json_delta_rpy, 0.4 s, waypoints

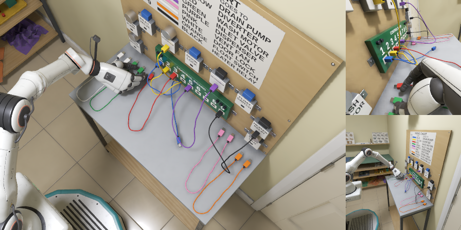R 794 183 33, 71 2 -71, -1 -100 -4, 15, tips 21 40 177, 23 92 178, 7 62 106, -14 57 94, -30 55 85. Base. Camera 362 -459 1368, 27 27 -92, 69 -72 -1

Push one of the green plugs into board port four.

{"arm": {"position": {"x": 2.0, "y": 0.2, "z": -14.2}, "rotation": {"roll": 0.2, "pitch": -0.2, "yaw": 0.3}, "thumb": {"thumb_x": 0.4, "thumb_y": -0.2, "thumb_z": 0.0}, "index": {"index_x": 0.9, "index_y": 0.0, "index_z": 0.0}, "middle": {"middle_x": -2.3, "middle_y": 0.0, "middle_z": 0.0}, "ring": {"ring_x": -0.1, "ring_y": 0.3, "ring_z": -0.9}, "little": {"little_x": 0.0, "little_y": 0.4, "little_z": -0.2}}}
